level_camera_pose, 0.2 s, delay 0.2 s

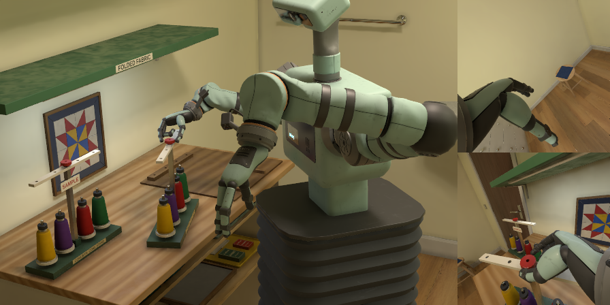R -195 667 1948, -12 56 -82, -99 0 14, 21, tips 13 16 104, 12 62 106, 5 36 62. L -2 477 1005, 0 100 0, 46 0 89, 81, tips 13 10 103, 18 -89 104, 3 -90 105. Base. Camera 948, -1 34 94, 100 3 0
R451667737488556418401500514021t500500500i500500500m500500500 L500619501500600500546500589081t500500500i500500500m500500500 B500500500

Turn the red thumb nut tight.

R456667736488556418401499514021 L499619501
